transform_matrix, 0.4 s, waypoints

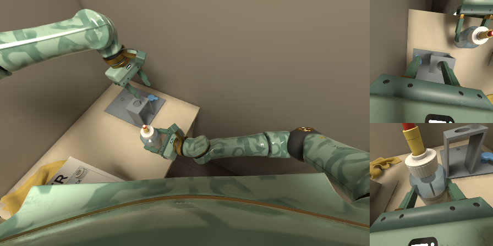R 324 118 62, 36 86 -37, 92 -38 0, 68. L 473 140 186, -4 -27 -96, -83 54 -11, 53. Base. Camera 113 -3 587, 47 -2 -88, -4 -100 0
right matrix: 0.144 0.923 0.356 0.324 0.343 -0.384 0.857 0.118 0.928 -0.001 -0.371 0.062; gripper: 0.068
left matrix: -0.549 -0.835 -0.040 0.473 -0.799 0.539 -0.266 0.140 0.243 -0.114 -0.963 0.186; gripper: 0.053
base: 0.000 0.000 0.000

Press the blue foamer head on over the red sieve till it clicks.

right matrix: 0.144 0.924 0.355 0.325 0.343 -0.383 0.858 0.118 0.928 -0.002 -0.372 0.062; gripper: 0.062
left matrix: -0.495 -0.869 -0.002 0.555 -0.808 0.462 -0.365 0.155 0.318 -0.179 -0.931 0.119
